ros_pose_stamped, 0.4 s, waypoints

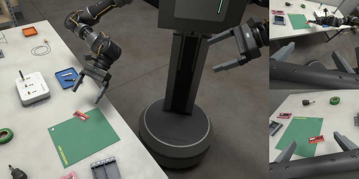R 511 -404 89, 76 -31 -58, -38 -93 0, 110. L 454 50 313, 0 -82 -57, -96 -16 22, 110. Camera 1099 -68 708, -72 -16 -67, -22 98 0
right_pose: {position: {x: 0.5109, y: -0.4041, z: 0.0892}, orientation: {x: 0.871, y: -0.169, z: 0.452, w: 0.088}}
right_gripper: {position: 0.1100}
left_pose: {position: {x: 0.4544, y: 0.0499, z: 0.3128}, orientation: {x: 0.709, y: -0.533, z: 0.279, w: 0.368}}
left_gripper: {position: 0.1100}

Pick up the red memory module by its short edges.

right_pose: {position: {x: 0.5183, y: -0.4064, z: 0.0817}, orientation: {x: 0.870, y: -0.170, z: 0.455, w: 0.086}}
right_gripper: {position: 0.0780}
left_pose: {position: {x: 0.4543, y: 0.0500, z: 0.3125}, orientation: {x: 0.709, y: -0.533, z: 0.279, w: 0.368}}
